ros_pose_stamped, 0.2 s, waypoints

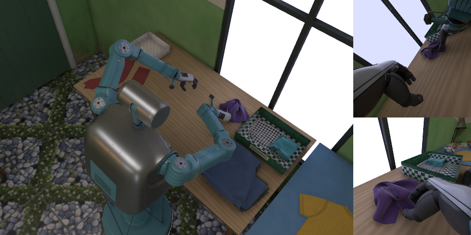R 671 -91 28, 58 27 -77, 32 -94 -9, 26, tips 16 26 125, 21 67 126, 4 67 126. L 624 158 102, 15 -9 -98, -85 50 -18, 40, tips 15 -19 124, 21 -74 126, 4 -74 125. Base. Camera -347 -609 1538, 43 38 -82, 69 -72 3
right_pose: {position: {x: 0.6708, y: -0.0914, z: 0.0278}, orientation: {x: -0.930, y: -0.139, z: -0.326, w: 0.097}}
right_gripper: {position: 0.0255}
right_thumb: {thumb_x: 0.0156, thumb_y: 0.0265, thumb_z: 0.1245}
right_index: {index_x: 0.0210, index_y: 0.0668, index_z: 0.1256}
right_middle: {middle_x: 0.0038, middle_y: 0.0672, middle_z: 0.1257}
left_pose: {position: {x: 0.6238, y: 0.1580, z: 0.1023}, orientation: {x: -0.493, y: 0.865, z: -0.077, w: 0.042}}
left_gripper: {position: 0.0399}
left_thumb: {thumb_x: 0.0154, thumb_y: -0.0191, thumb_z: 0.1244}
left_index: {index_x: 0.0212, index_y: -0.0743, index_z: 0.1255}
left_middle: {middle_x: 0.0036, middle_y: -0.0737, middle_z: 0.1254}
base: {forward: 0.0000, left: 0.0000, turn_left: 0.000}

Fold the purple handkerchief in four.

right_pose: {position: {x: 0.6709, y: -0.0917, z: 0.0280}, orientation: {x: -0.930, y: -0.139, z: -0.326, w: 0.097}}
right_gripper: {position: 0.0208}
right_thumb: {thumb_x: 0.0155, thumb_y: 0.0292, thumb_z: 0.1240}
right_index: {index_x: 0.0210, index_y: 0.0630, index_z: 0.1251}
right_middle: {middle_x: 0.0038, middle_y: 0.0633, middle_z: 0.1252}
left_pose: {position: {x: 0.6237, y: 0.1581, z: 0.1022}, orientation: {x: -0.493, y: 0.865, z: -0.077, w: 0.042}}
left_gripper: {position: 0.0401}
left_thumb: {thumb_x: 0.0155, thumb_y: -0.0189, thumb_z: 0.1245}
left_index: {index_x: 0.0212, index_y: -0.0744, index_z: 0.1255}
left_middle: {middle_x: 0.0037, middle_y: -0.0730, middle_z: 0.1253}
base: {forward: 0.0000, left: -0.0001, turn_left: 0.000}
